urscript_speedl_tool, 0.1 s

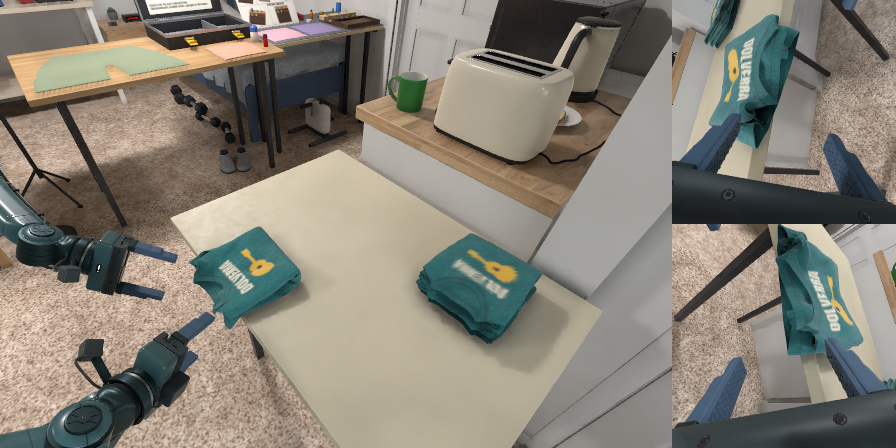R -221 542 301, 27 45 85, 42 -85 32, 80. L -328 541 435, 89 45 4, -41 85 -32, 84. Base. Camera 553, 2 67 74, 100 -3 0

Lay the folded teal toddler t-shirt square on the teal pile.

speedl(in_tool([-0.022, 0.022, 0.054, -0.18, 0.01, -0.09]), a=5) # right
rq_move(35) # right
speedl(in_tool([-0.021, -0.028, 0.045, 0.17, -0.03, 0.10]), a=5) # left
rq_move(47) # left
set_base([0.000, 0.000, 0.00])
